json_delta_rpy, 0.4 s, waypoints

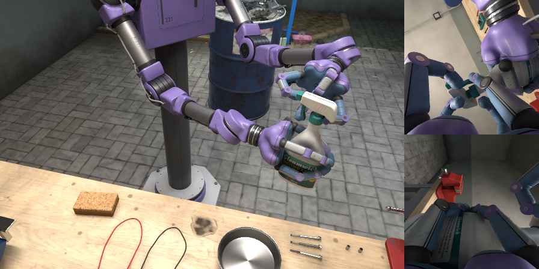R 892 -74 179, 93 37 1, 26 -66 70, 9, tips 0 -19 175, 5 -3 174, -3 9 175, -17 2 173. L 802 -104 287, 31 -93 -21, -40 7 -91, 18, tips 0 3 180, 35 0 132, 0 -34 132, -34 0 132. Camera 1145 -645 712, -63 45 -64, 58 81 0

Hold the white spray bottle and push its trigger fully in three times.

{"right": {"position": {"x": -1.9, "y": -0.4, "z": 2.0}, "rotation": {"roll": -0.2, "pitch": -0.2, "yaw": -0.1}, "grip": 0.00, "thumb": {"thumb_x": 0.0, "thumb_y": 14.9, "thumb_z": -8.1}, "index": {"index_x": -22.3, "index_y": 3.3, "index_z": -16.6}, "middle": {"middle_x": 3.1, "middle_y": -23.5, "middle_z": -16.8}, "ring": {"ring_x": 19.9, "ring_y": -1.8, "ring_z": -12.0}}, "left": {"position": {"x": 17.3, "y": 8.1, "z": 2.0}, "rotation": {"roll": 0.0, "pitch": -0.1, "yaw": 0.4}, "grip": 0.03, "thumb": {"thumb_x": 0.0, "thumb_y": -5.8, "thumb_z": -2.0}, "index": {"index_x": 0.1, "index_y": -0.1, "index_z": -0.1}, "middle": {"middle_x": 0.0, "middle_y": -0.1, "middle_z": -0.1}, "ring": {"ring_x": -0.1, "ring_y": 0.0, "ring_z": -0.1}}}
